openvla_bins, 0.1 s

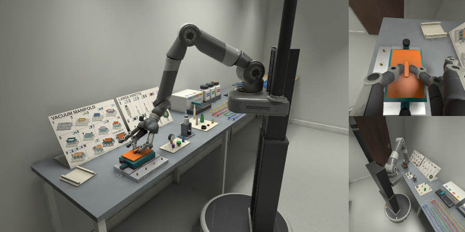R -194 171 1208, -45 85 -26, -77 -22 60, 9, tips 0 -18 175, 30 104 173, 0 14 178, -30 100 174. Base. Camera 1467, -1 -94 -34

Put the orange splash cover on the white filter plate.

128 128 128 126 126 127 20 128 127 128 128 128 128 128 129 128 128 128 128 128 128 128
